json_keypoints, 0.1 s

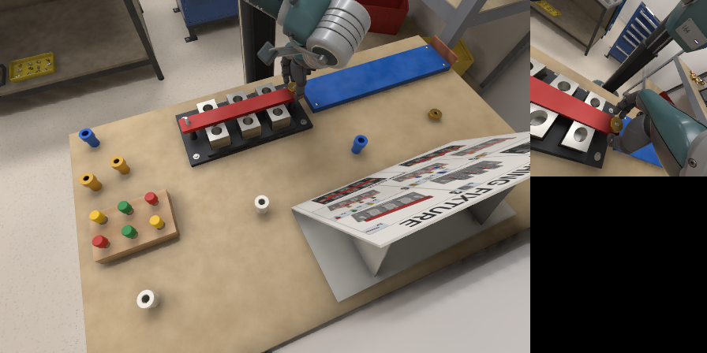R 513 -143 930, 0 0 -100, -99 12 0, 37, tips 15 21 124, 24 73 126, 7 72 125, -10 40 66, -21 39 59. Base. Camera 920 -376 1386, -43 17 -89, 37 93 0
{"arm": {"points": [513.1, -143.5, 1050.4, 541.3, -146.4, 930.3, 484.6, -139.6, 930.4], "thumb": [15.1, 20.7, 124.3], "index": [23.6, 73.2, 125.8], "middle": [6.7, 72.4, 124.9], "ring": [-9.9, 40.1, 66.1], "little": [-21.3, 39.1, 59.5]}, "base": [0.0, 0.0, 0.000]}

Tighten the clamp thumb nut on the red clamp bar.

{"arm": {"points": [513.0, -143.4, 1050.4, 535.2, -145.8, 930.4, 490.8, -140.4, 930.4], "thumb": [15.1, 29.7, 124.3], "index": [23.6, 67.2, 124.8], "middle": [6.7, 63.4, 124.9], "ring": [-10.0, 40.2, 66.1], "little": [-21.4, 39.5, 59.1]}, "base": [0.1, -0.2, 0.000]}
